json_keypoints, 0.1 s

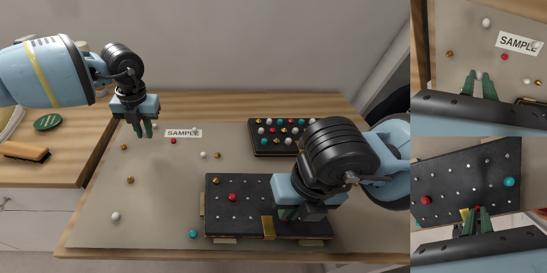R 344 -176 76, 0 0 -100, 0 -100 0, 11. L 570 175 91, 0 0 -100, -1 -100 0, 18. Base. Head 0 46. Camera 184 0 477, 70 0 -72, 0 -100 0
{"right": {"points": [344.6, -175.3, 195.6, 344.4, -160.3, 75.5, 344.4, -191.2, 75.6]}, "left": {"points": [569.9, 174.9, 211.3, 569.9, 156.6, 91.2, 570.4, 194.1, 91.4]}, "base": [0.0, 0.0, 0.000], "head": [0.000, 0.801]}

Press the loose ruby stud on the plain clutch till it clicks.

{"right": {"points": [344.8, -175.1, 192.1, 344.5, -165.7, 72.0, 344.4, -185.7, 72.1]}, "left": {"points": [548.0, 146.4, 212.9, 547.5, 136.6, 92.8, 547.8, 156.6, 92.9]}}
